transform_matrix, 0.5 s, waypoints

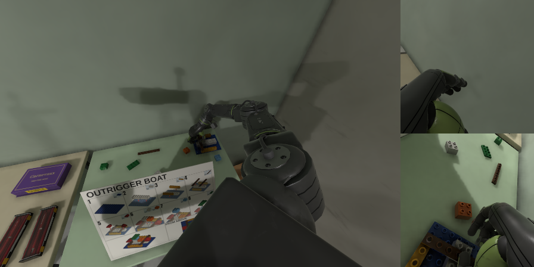R 446 -475 35, -14 0 -99, 57 82 -8, 15, tips 17 26 106, 17 68 108, 6 43 74, -10 40 64, -21 39 59. L 576 163 556, 41 -84 -37, -89 -45 4, 96, tips 15 12 123, 21 -106 124, 4 -106 125, -13 -107 122, -28 -104 102. Base. Head -50 46. Camera 76 -63 690, 45 -53 -72, -76 -65 0
right matrix: -0.809 0.571 -0.135 0.446 0.577 0.817 0.002 -0.475 0.112 -0.076 -0.991 0.035; gripper: 0.015; thumb: 0.017 0.026 0.106; index: 0.017 0.068 0.108; middle: 0.006 0.043 0.074; ring: -0.010 0.040 0.064; little: -0.021 0.039 0.059
left matrix: 0.195 -0.893 0.405 0.576 -0.315 -0.448 -0.837 0.163 0.929 0.036 -0.369 0.556; gripper: 0.096; thumb: 0.015 0.012 0.123; index: 0.021 -0.106 0.124; middle: 0.004 -0.106 0.125; ring: -0.013 -0.107 0.122; little: -0.028 -0.104 0.102
base: 0.000 0.000 0.000
head: -0.870 0.801

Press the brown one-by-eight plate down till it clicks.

right matrix: -0.810 0.571 -0.134 0.446 0.576 0.817 0.003 -0.475 0.111 -0.075 -0.991 0.019; thumb: 0.017 0.026 0.107; ring: -0.010 0.040 0.066
left matrix: 0.194 -0.893 0.405 0.575 -0.314 -0.448 -0.837 0.163 0.930 0.035 -0.367 0.556
